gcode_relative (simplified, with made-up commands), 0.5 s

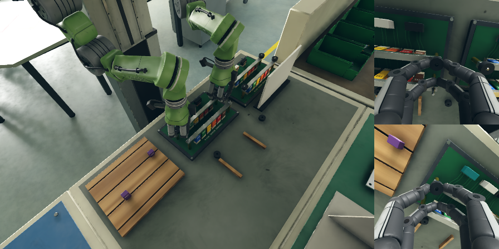R 368 -154 932, 0 0 -100, -56 83 0, 18, tips 18 -16 146, 18 17 146, -18 6 142, -18 -6 142. L 373 54 932, 0 0 -100, -8 100 0, 17, tips 19 16 146, 18 -17 146, -18 -6 142, -18 6 142. Base. Camera 661 -378 1492, -43 37 -82, 73 68 -7

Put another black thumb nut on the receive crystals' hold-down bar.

T1 G91 G1 X-1.1 Y-18.2 Z-0.1 A0.2 B-0.1 C-59.6 S3.3
T2 G91 G1 X-8.9 Y-15.6 Z0.6 A-0.2 B0.1 C-60.7 S2.3
